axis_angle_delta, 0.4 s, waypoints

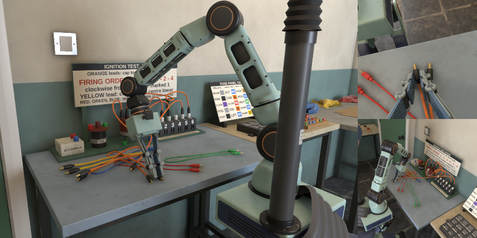R 299 234 24, -45 -3 -89, -6 100 0, 14. Base. Camera -398 655 387, 79 -57 -23, -58 -81 2

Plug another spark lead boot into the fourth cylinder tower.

position: 0.3 -0.2 2.2; rotation: 0.12 0.33 -0.94 0.6; gripper: 0.0
base: 0.0 0.0 0.0
